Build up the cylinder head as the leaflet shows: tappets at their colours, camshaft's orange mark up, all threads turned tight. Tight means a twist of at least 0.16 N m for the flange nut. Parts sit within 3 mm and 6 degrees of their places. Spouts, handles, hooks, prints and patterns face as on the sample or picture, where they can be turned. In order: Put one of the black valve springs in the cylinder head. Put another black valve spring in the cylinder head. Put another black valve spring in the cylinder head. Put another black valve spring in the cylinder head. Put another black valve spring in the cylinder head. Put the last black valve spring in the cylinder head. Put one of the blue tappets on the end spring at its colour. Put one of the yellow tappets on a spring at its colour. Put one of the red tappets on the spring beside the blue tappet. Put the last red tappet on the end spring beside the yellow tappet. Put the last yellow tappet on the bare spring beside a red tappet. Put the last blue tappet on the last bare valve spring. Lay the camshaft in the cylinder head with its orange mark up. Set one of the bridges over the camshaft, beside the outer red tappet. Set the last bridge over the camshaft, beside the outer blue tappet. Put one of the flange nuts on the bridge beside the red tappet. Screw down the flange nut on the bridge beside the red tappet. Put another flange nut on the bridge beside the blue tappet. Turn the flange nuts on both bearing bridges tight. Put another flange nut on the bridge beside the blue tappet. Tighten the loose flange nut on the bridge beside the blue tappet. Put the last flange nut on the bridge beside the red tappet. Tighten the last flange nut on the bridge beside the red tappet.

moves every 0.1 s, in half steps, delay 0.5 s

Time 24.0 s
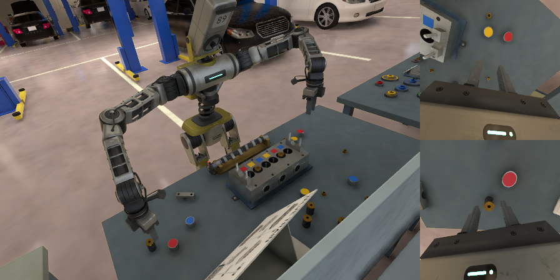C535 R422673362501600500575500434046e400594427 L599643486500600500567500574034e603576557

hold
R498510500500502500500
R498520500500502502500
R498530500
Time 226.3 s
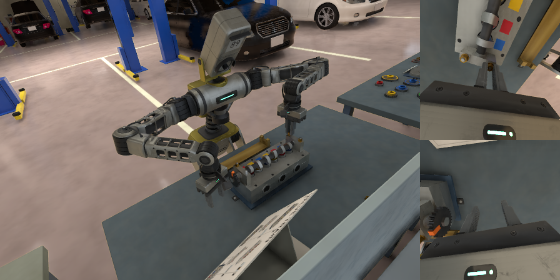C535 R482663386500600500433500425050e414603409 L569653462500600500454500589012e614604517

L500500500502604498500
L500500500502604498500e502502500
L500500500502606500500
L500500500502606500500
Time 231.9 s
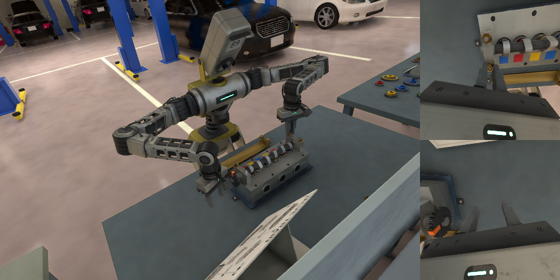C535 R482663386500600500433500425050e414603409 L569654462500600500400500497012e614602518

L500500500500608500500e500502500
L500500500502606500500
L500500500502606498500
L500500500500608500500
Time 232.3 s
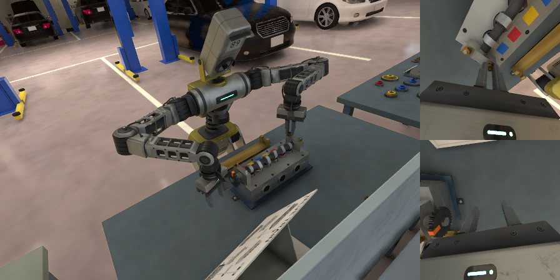C535 R482663386500600500433500425050e414603409 L569654462500600500428500569012e614604517

L500500500500608500500
L500500500502608498500e500504496
L500500500502608500500
L500500500502608500500
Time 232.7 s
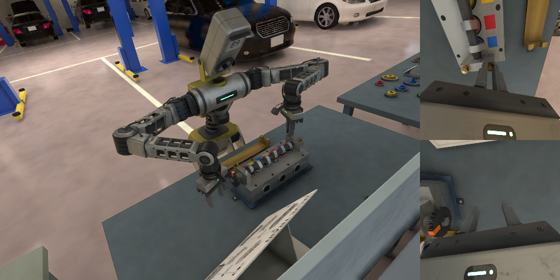C535 R482663386500600500433500425050e414603409 L569654462501600500500500600012e615605517

L500500500502606500500e500502498
L500500500502606500500
L500500500502604498500
L500500500502586498500
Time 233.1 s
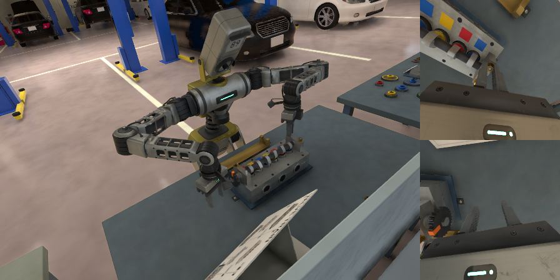C535 R482663386500600500433500425050e414603410 L569654462500600500573500569012e615607517

L500500500500562500500
L500500500500532500500
hold
L500500500500502500500
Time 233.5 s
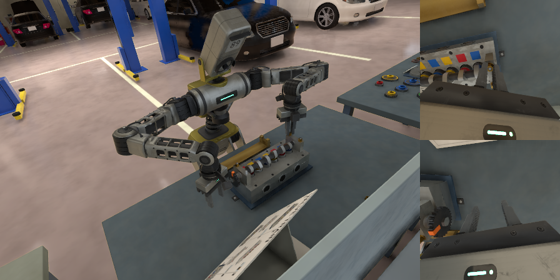C535 R482663386500600500433500425050e414603409 L569654462500600500600500497012e615608517

hold
hold
L500500500500478500510
L500500500500452500500e500490502
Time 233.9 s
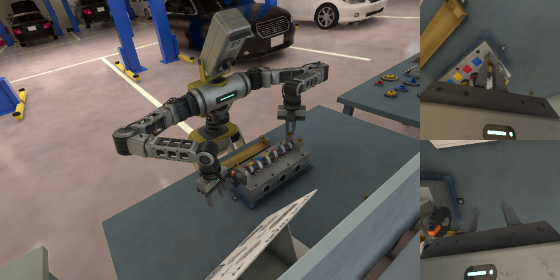C535 R482663386500600500433500425050e414603410 L569654462500600500595500468012e615609517

L500500500500424500500
L500500500500404500500
L500500500500394500500
L500500500500392500500
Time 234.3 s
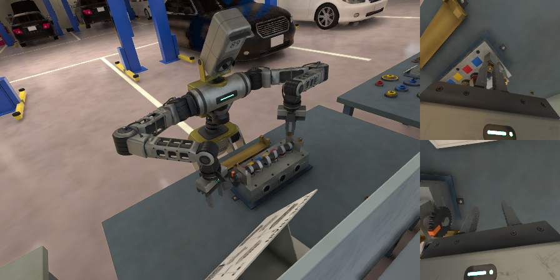C535 R482663386500600500433500425050e414603409 L569654462500600500596500474022e615609517

L500500500498392500500e498486502
L500500500498394500500
L500500500500394500500
L500500500500392500500
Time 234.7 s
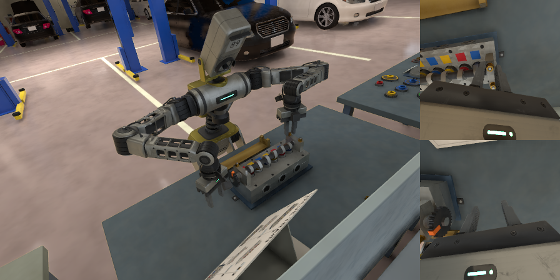C535 R482663386500600500433500425050e414603409 L569654462500600500592499539022e615608517

L500500500500392500500
L500500500500394500500
L500500500498394500500e498486502
L500500500498392500500
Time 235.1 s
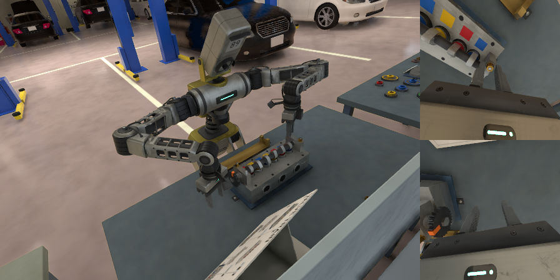C535 R482663386500600500433500425050e414603409 L569654462501600500536500593022e615606517

L500500500498392500500
L500500500500392500500
L500498500500394500500
L500498500500394500500
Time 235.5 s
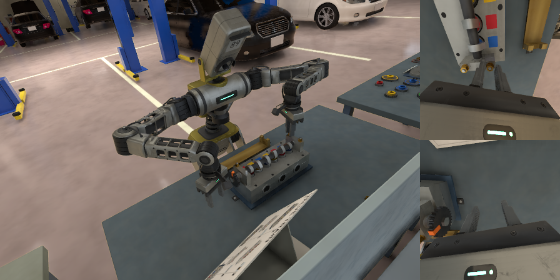C535 R482663386500600500433500425050e414603409 L569654462501600500458500591022e614604517

L500500500498392500500e498488502
L500502500498392500500
L500500500500394500500
L500500500500394500500
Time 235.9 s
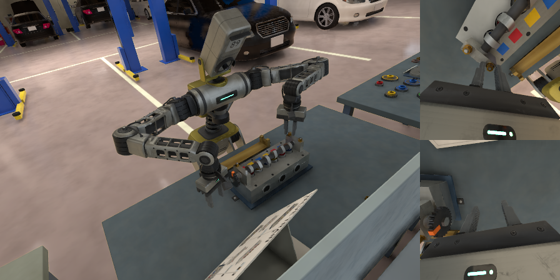C535 R482663386500600500433500425050e414603409 L569654462501600500405500532022e614603518

L500500500500392500500e498486502
L500500500500392500500
L500500500500392500500
L500500500498396500500
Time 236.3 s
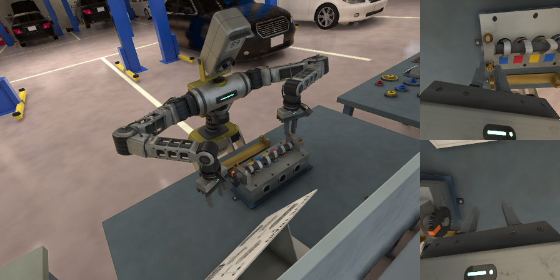C535 R482663386500600500433500425050e414603409 L569654462501600500411501454022e614601518

L500500500498416500500
L500500500500440500500
L500500500500468500500
L500500500500492500478
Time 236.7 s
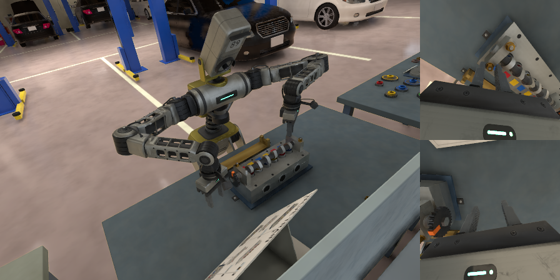C535 R482663386500600500433500425050e414603409 L569654462500600500472501404022e614599518

L500500500500520500500
L500500500502546500500e500500498
L500500500502576500500
L500500500500596500500
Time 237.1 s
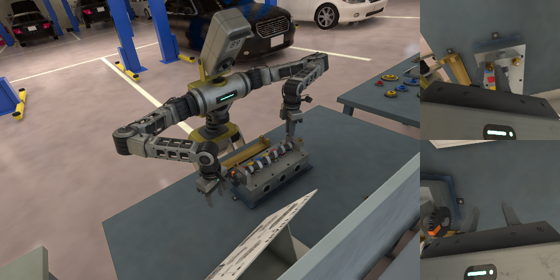C535 R482663386500600500433500425050e414603409 L569654462501600500519500402022e614598518

L500500500500606500500e500502500
L500500500500608500500
L500500500500606500500
L500500500502606500500
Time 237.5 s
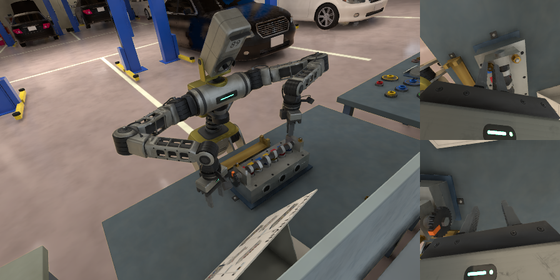C535 R482663386500600500433500425050e414603409 L569654462501600500486500401012e614599518

L500500500502608500500
L500500500500608500500
L500500500500608500500e500502500
L500500500500608500500
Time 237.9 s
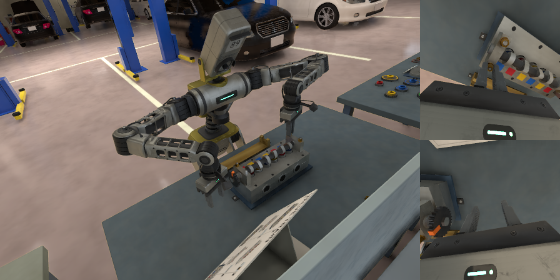C535 R482663386500600500433500425050e414603409 L569654462500600500420500440012e614600518

L500500500500606500500
L500500500502606500500
L500500500502608500500
L500500500500608500500
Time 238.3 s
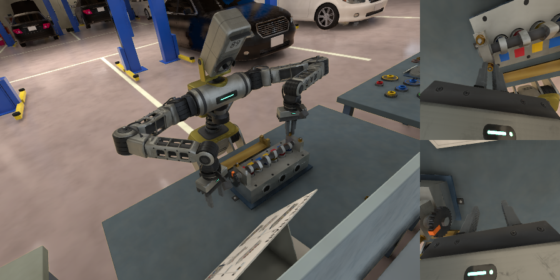C535 R482663386500600500433500425050e414603409 L569654462500600500401500517012e614602518

L500500500500606500500e500502500
L500500500502606500500
L500500500502608500500
L500500500502608500500
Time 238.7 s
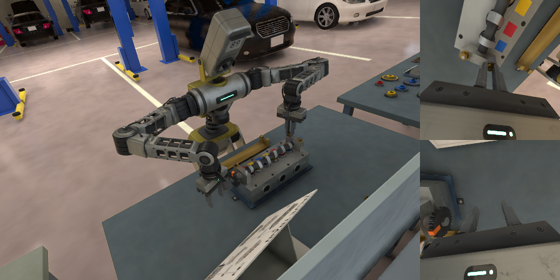C535 R482663386500600500433500425050e414603409 L569654462500600500444500583012e614605517

L500500500502608500500e500502498
L500500500502608498500
L500500500500606498500
L500500500502606500500
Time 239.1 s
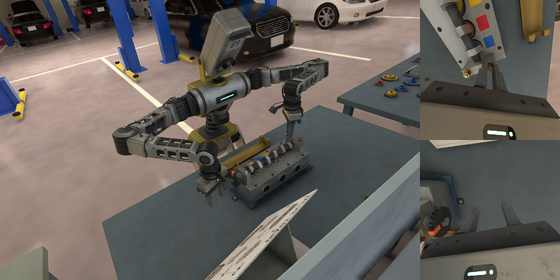C535 R482663386500600500433500425050e414603409 L569654462500600500520500598012e615606517

L500500500502608500500
L500500500500604500500e500502500
L500500500500586500500
L500500500500562500500
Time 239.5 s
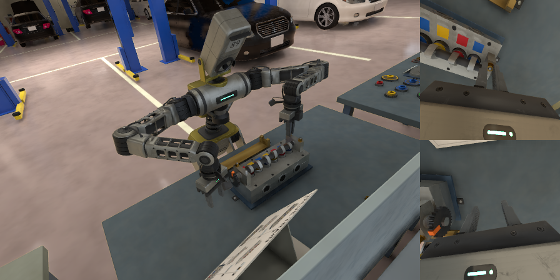C535 R482663386500600500433500425050e414603409 L569654462500600500585500553012e615607517

L500500500500532500500
L500500500500510500500
hold
hold
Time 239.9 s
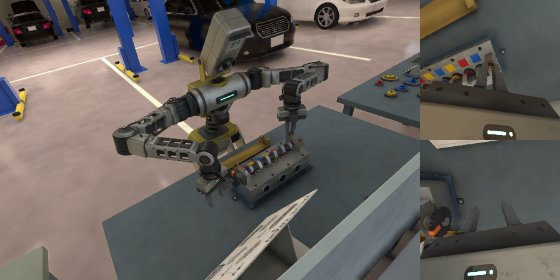C535 R482663386500600500433500425050e414603409 L569654462500600500598500482012e615608517

L500500500500478500510
L500500500500452500500
L500500500500424500500
L500500500500404500500e500490502
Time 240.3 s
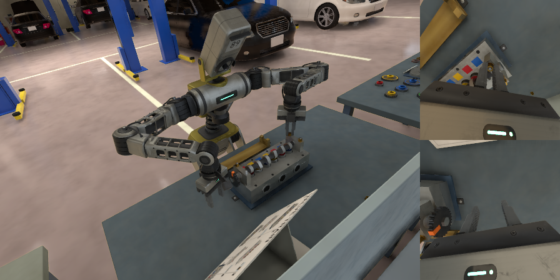C535 R482663386500600500433500425050e414603409 L569654462500600500595500468012e615609517

L500500500500396500500
L500500500500392500500
L500500500500392500500
L500500500498394500500
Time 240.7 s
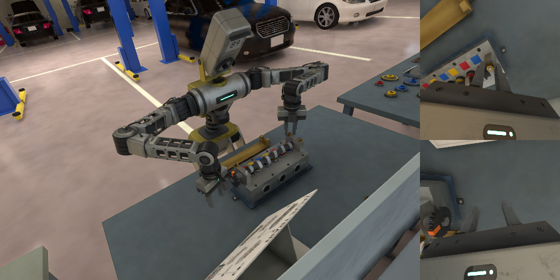C535 R482663386500600500433500425050e414603409 L569654462500600500600500501022e615609517

L500500500498394500500e498486502
L500500500500392500500
L500498500500392500500
L500500500498392500500
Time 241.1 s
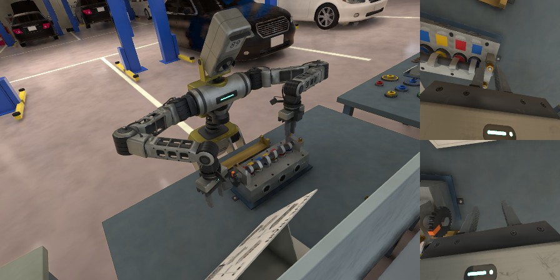C535 R482663386500600500433500425050e414603409 L569654462501600500562499579022e615607517

L500500500498392500500
L500500500500394500500
L500500500500394500500e498488500
L500500500500392500500
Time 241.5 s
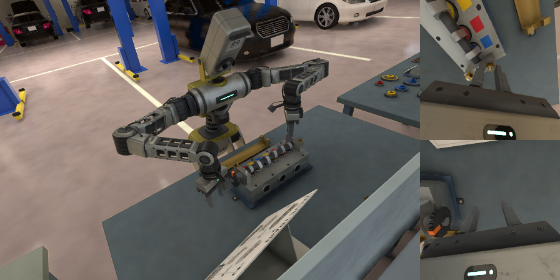C535 R482663386500600500433500425050e414603409 L569654462501600500496500600022e615605517

L500500500498392500500
L500500500498394500500
L500500500500394500500e498488500
L500500500500392500500
